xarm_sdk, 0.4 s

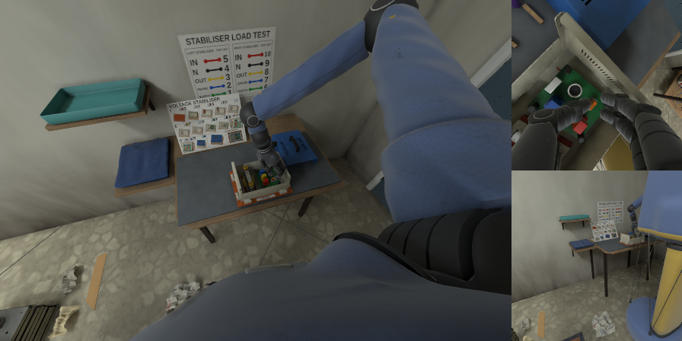R 592 -270 876, -12 -28 -95, -76 -59 27, 15, tips 0 -22 178, 15 16 178, -15 17 178. Base. Head -17 53. Camera 129 -27 1585, 58 -18 -80, -29 -96 0
arm.set_servo_cartesian([592.3, -269.9, 876.0, 163.9, -8.3, -50.1])
arm.set_gripper_position(85)
arm.move_thumb(0.0, -21.7, 178.1)
arm.move_index(15.2, 15.6, 177.7)
arm.move_middle(-15.2, 16.7, 177.6)
base.move(0.0, 0.0, 0.0)
head.move(-17.1, 52.7)

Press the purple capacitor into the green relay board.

arm.set_servo_cartesian([591.8, -270.1, 909.1, 163.7, -8.3, -50.0])
arm.set_gripper_position(68)
arm.move_thumb(0.0, -18.5, 176.9)
arm.move_index(15.2, 16.0, 177.8)
arm.move_middle(-15.2, 16.4, 177.6)
head.move(-17.2, 52.7)
